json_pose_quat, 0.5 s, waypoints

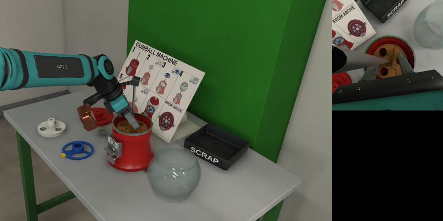R 579 226 152, 53 -11 -84, -19 -98 0, 50. Camera 101 -700 776, 48 73 -48, 86 -50 9
{"arm": {"position": [0.579, 0.226, 0.152], "rotation": [0.028, 0.955, -0.092, 0.281], "gripper": 0.050}}

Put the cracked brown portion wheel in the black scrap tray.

{"arm": {"gripper": 0.014}}
